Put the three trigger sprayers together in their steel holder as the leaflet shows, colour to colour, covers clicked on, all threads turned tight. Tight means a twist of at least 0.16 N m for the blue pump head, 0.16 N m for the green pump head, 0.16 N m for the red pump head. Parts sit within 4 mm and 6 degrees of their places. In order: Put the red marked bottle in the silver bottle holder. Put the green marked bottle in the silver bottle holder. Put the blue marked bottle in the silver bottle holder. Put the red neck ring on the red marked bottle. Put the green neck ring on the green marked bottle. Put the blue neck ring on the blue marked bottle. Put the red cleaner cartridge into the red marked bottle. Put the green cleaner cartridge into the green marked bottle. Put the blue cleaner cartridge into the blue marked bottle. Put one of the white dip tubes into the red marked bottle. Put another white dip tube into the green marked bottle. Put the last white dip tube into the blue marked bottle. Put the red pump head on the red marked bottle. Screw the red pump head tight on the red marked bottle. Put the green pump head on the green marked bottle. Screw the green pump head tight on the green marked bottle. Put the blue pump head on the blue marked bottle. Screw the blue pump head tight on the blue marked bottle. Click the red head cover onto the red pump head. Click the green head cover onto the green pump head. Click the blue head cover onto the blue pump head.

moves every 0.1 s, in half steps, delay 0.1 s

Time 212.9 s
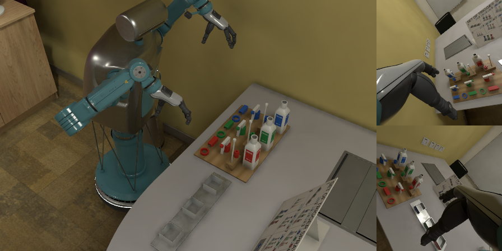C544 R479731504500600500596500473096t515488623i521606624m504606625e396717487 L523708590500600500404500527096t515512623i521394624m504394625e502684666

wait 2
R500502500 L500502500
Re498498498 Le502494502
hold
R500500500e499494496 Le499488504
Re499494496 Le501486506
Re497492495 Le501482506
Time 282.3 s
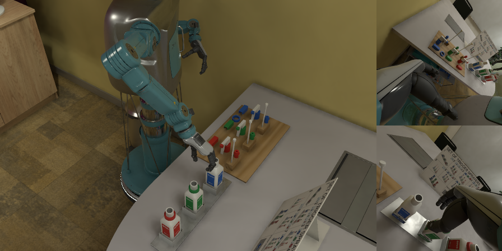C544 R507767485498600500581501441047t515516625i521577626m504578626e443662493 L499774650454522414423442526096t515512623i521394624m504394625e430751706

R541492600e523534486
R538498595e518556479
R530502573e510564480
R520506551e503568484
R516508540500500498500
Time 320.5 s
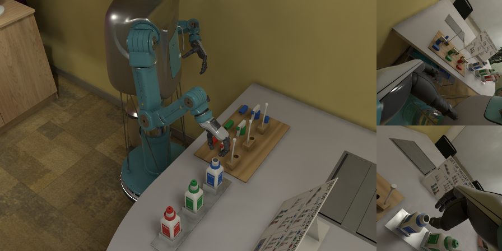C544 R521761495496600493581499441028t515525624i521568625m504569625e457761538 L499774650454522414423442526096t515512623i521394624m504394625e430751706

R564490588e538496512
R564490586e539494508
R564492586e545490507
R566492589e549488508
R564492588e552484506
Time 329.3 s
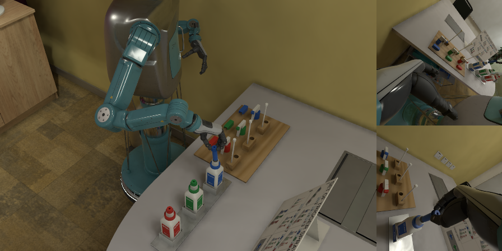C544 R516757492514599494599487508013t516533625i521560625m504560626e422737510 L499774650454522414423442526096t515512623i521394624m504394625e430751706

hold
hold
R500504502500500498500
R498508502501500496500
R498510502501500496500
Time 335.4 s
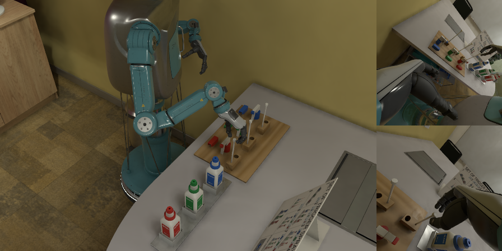C544 R539772519500600500581500441027t515526625i521567625m504567626e453749515 L499774650454522414423442526096t515512623i521394624m504394625e430751706

hold
hold
Rt500504500i500497500m500496500
Rt500506500i500495500m500494500
Ri500495500m500494500
Rt500505500i500495500m500494500
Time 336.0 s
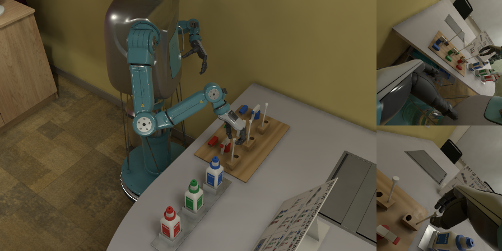C544 R539773519500600500581500441020t515529625i521565625m504564626e453750516 L499774650454522414423442526096t515512623i521394624m504394625e430751706

Rt500505500i500495500m500494500
Rt500505500i500494500m500494500
Rt500505500i500494500m500494500
Rt500501500i500494500m500499499
Rt500503499i500498499m500497498
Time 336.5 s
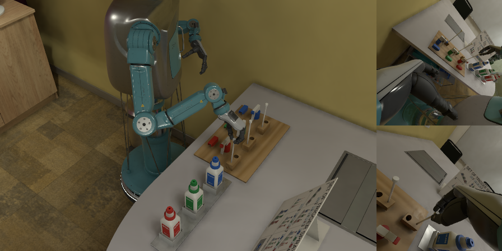C544 R539773519500600500581500441007t515535625i521557626m504556627e453750516 L499774650454522414423442526096t515512623i521394624m504394625e430751706

Rt500505499i500498499
Rt500505498i500499499
hold
hold
hold
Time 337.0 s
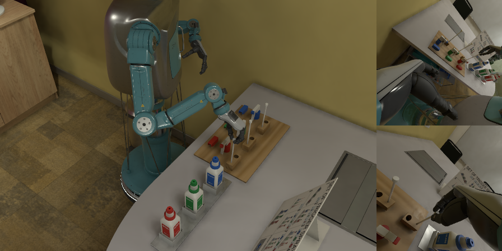C544 R539773519500600500581500441006t515535625i521556626m503555626e453750516 L499774650454522414423442526096t515512623i521394624m504394625e430751706

hold
R500484500
R500466500
R500448500
R499436496
R498422477
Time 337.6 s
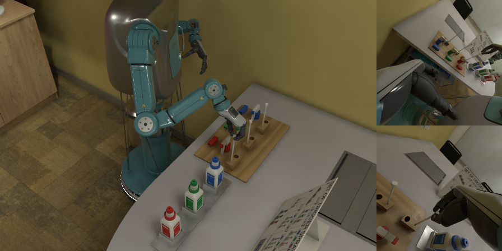C544 R539767519500600500581500441006t515535624i521556626m503555626e455749515 L499774650454522414423442526096t515512623i521394624m504394625e430751706

R495416456
R491422433
R490434416
R488444408
R483448405500500498500
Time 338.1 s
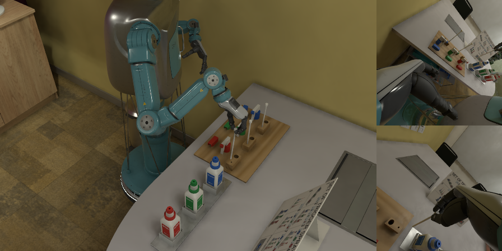C544 R537747506500600500581500441005t515535624i521556626m503555626e459740507 L499774650454522414423442526096t515512623i521394624m504394625e430751706

R472454405
R464456407
R450460412
R439466418
R430470425
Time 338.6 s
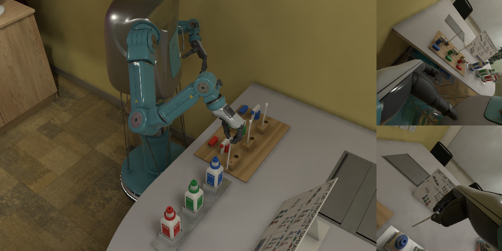C544 R529735481501600501581500441005t515535624i521556626m503555626e453732500 L499774650454522414423442526096t515512623i521394624m504394625e430751706

R422472429
R418476432e460490496
R418476432e456482493
R418474430e465482493
R420474431500500500500e477484493
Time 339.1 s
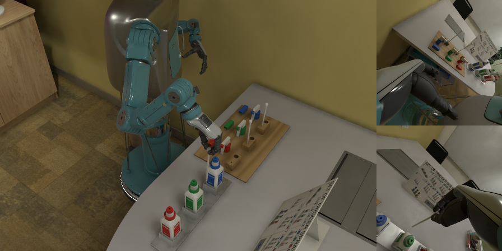C544 R508728462501600501581499441005t515535624i521556626m503555626e443729498 L499774650454522414423442526096t515512623i521394624m504394625e430751706

R420476433
R420476433
R418482432
R421494435
R439516449
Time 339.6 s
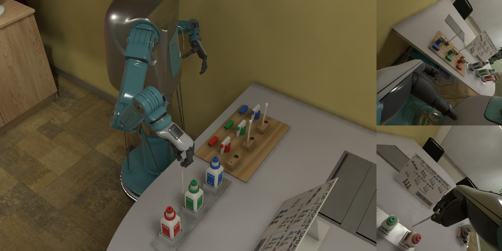C544 R487721444502600501581499441005t515535624i521556626m503555626e438724496 L499774650454522414423442526096t515512623i521394624m504394625e430751706

R462534468
R483530484
R495514495
hold
R502502500
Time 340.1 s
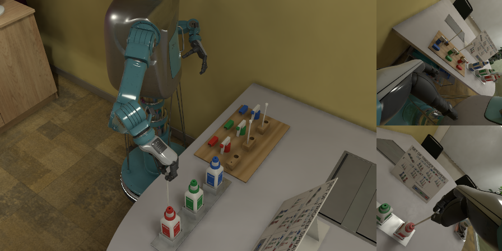C544 R477726436501600501581499441005t515535624i521556626m503555626e436725497 L499774650454522414423442526096t515512623i521394624m504394625e430751706

hold
hold
hold
R500502500496500497500
R500504500495500495500
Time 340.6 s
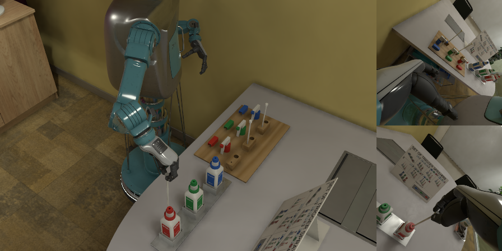C544 R477727436501600500581499441005t515535624i521556626m503555626e436725497 L499774650454522414423442526096t515512623i521394624m504394625e430751706

R500506500
R500508500
R500512500
R500512500
R500508500
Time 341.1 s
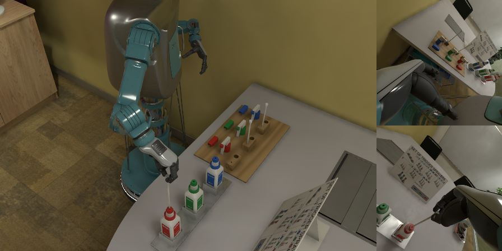C544 R477729436503600498581496441005t515535624i521556626m503555626e436727498 L499774650454522414423442526096t515512623i521394624m504394625e430751706

R500504500
R500502500
R500502500
hold
hold
hold
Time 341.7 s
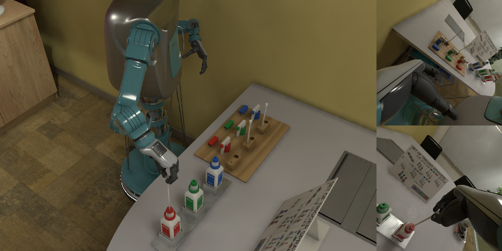C544 R477730436503600498581496441005t515535624i521556626m503555626e436728499 L499774650454522414423442526096t515512623i521394624m504394625e430751706

R500512500
R500530500
R500558500
R500580500
R500594500
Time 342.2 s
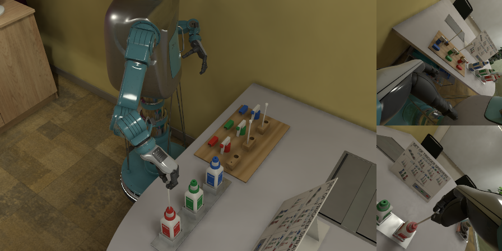C544 R477739436503600498581497441005t515535624i521556626m503555626e435732501 L499774650454522414423442526096t515512623i521394624m504394625e430751706

R500602500
R500602500
R500594500
R500574500
R500552500
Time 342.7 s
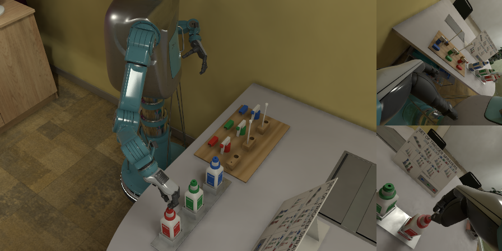C544 R478764436503600499581497441005t515535624i521556626m503555626e435743510 L499774650454522414423442526096t515512623i521394624m504394625e430751706

R500528500
R500512500t500503500m501498500
Rt500501500i500499500m500499500
R500504502500500500500t500500499i500501500m500501500
Rt500499499i500502500m500502500
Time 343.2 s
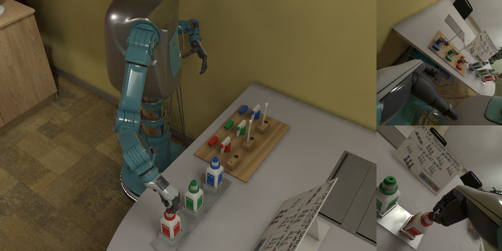C544 R478769436503600498581496441006t516534625i521556626m504555625e435745512 L499774650454522414423442526096t515512623i521394624m504394625e430751706

Rt500498500i500503500m500503500
Rt500498500i500503500m500504501
Rt500495500i500507500m499509501
R500502500t500494500i500508500m500513501
Rt500496500i500506500m500512501
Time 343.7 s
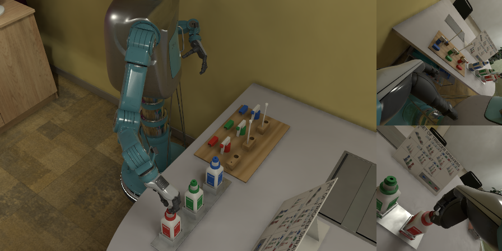C544 R477769436503600498581496441016t515530624i521562626m503560625e435745513 L499774650454522414423442526096t515512623i521394624m504394625e430751706

Rm501510501
Rm501501500
Rm500497500
Rm500496500
Rm500497500
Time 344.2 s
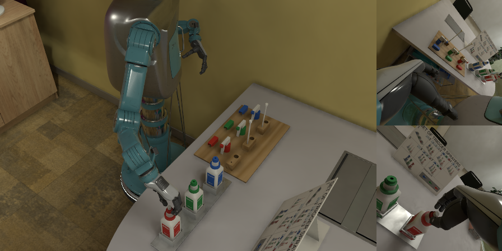C544 R477770436503600498581496441025t515527624i521566626m504568625e435745513 L499774650454522414423442526096t515512623i521394624m504394625e430751706

hold
hold
hold
hold
hold
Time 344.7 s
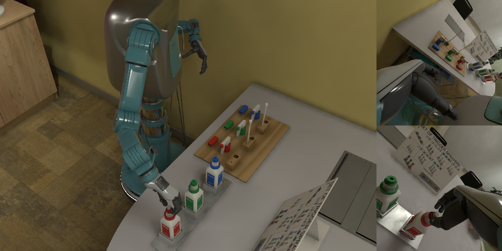C544 R477770436503600498581496441024t515527624i521566626m504566625e435745513 L499774650454522414423442526096t515512623i521394624m504394625e430751706

hold
R505484505
R511468516
R530460543
R549466569
R563478584
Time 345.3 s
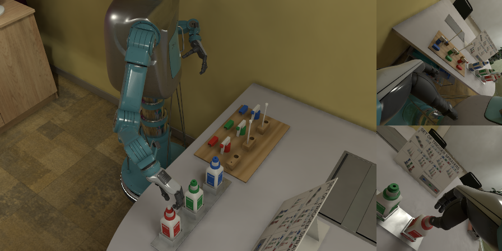C544 R481764440503600498581496441024t515527624i521566626m504566625e435746513 L499774650454522414423442526096t515512623i521394624m504394625e430751706

R568490589
R568496589502500500500
R567498591t500499500i500501500m500502500
R567498591
R567498591502500500500
